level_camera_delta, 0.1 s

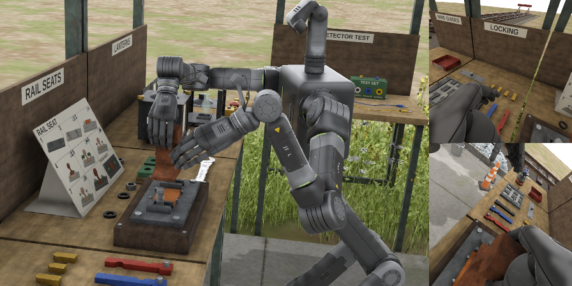R -97 539 1632, 6 100 5, -12 5 -99, 45, tips 17 12 124, 21 75 124, 4 68 124, -13 72 121, -29 81 109. L -21 476 1365, -39 77 51, 79 0 61, 96, tips 15 12 123, 21 -106 124, 4 -106 125, -13 -107 122, -28 -104 102. Base. Camera 794, 2 31 95, 100 -6 0

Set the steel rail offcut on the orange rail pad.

R501514499499499501485t502548484i500476494m501487496r500494498l502498500 L501499500500500500500
